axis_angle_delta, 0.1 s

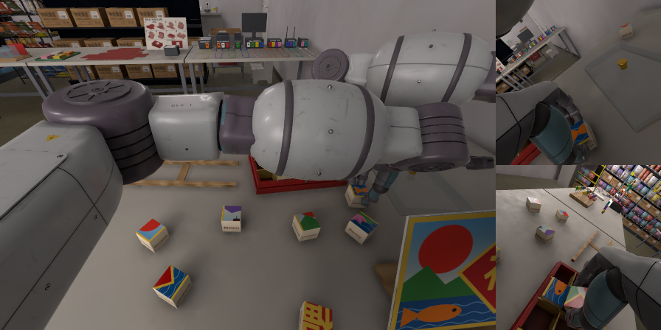R 692 -277 67, -2 -2 -100, 19 98 -2, 41, tips 23 26 154, 30 87 155, 6 87 155. L 520 -428 47, 0 0 -100, -91 42 0, 43, tips 21 -27 153, 30 -90 155, 6 -90 155. Base. Camera 266 -28 431, 73 -25 -63, -33 -94 0

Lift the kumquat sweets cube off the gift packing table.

right position: 0.1 0.0 -0.9; rotation: 0.35 0.69 0.63 0.1; gripper: 4.2; thumb: -0.1 -0.1 0.0; index: 0.0 0.1 0.0; middle: 0.0 0.0 0.0
left position: 0.0 0.0 -0.1; gripper: 3.9; thumb: 0.0 0.1 0.0; index: 0.0 0.5 0.0; middle: 0.0 0.5 0.0
base: 0.0 0.0 0.0
